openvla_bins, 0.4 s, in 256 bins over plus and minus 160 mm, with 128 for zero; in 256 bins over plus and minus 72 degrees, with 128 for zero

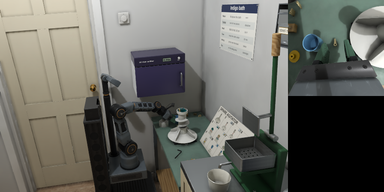R 245 189 1925, 81 54 23, 4 35 -94, 44. Base. Camera 963, -6 -93 -36

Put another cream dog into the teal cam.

139 131 133 127 120 129 118 128 128 128
